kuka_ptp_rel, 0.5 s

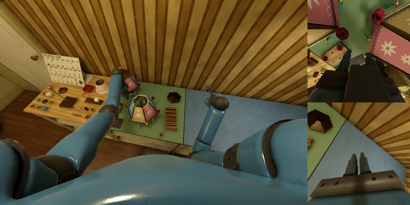R joints 28 0 128 0 -85 123, 489 -432 275, 60 -32 -74, 29 -77 57, 13. L joints 0 43 51 3 -106 -51, 629 205 166, -20 -5 -98, -76 -62 19, 46. Torso joints 732. Base. Camera 100 -5 884, 54 -3 -84, -6 -100 0

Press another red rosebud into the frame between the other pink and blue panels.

L: PTP_REL {A1 5.10, A2 -8.30, A3 6.20, A4 -4.12, A5 7.23, A6 -38.58}
